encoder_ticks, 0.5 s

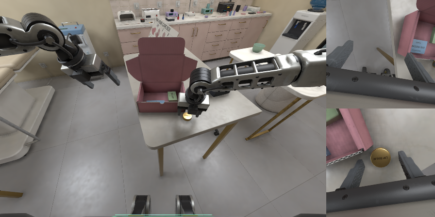R joints 95 33 -112 109 -104 70 -93, 439 -114 35, 20 -2 -98, -12 -99 0, 70. L joints 114 59 -113 109 -87 64 -132, 490 238 162, 34 -17 -93, -4 -99 16, 107. Torso joints 414. Base. Head 0 49. Camera 118 0 434, 66 0 -75, 0 -100 0
3131,2421,779,3287,861,2840,990,70,3349,2718,761,3283,1054,2772,550,107,414,0,0,2048,2049,2602

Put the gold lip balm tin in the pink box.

3107,2414,767,3275,835,2823,997,70,3349,2718,761,3283,1054,2772,550,107,414,0,0,2048,2049,2602
